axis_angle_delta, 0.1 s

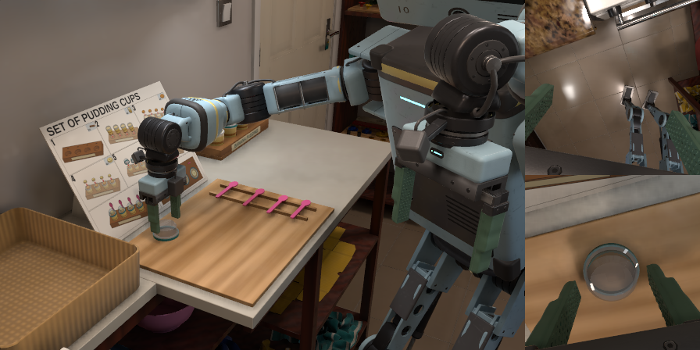R 578 -336 909, -1 -1 -100, -86 -52 1, 66. L 507 362 1224, 0 0 -100, 0 -100 0, 110. Base. Camera 970 736 1560, -47 -77 -43, -86 51 2

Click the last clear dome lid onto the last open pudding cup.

right position: 0.1 0.0 -1.6; rotation: -0.02 -0.93 0.37 0.2
left position: 0.0 0.0 0.0
base: 0.0 0.0 0.0
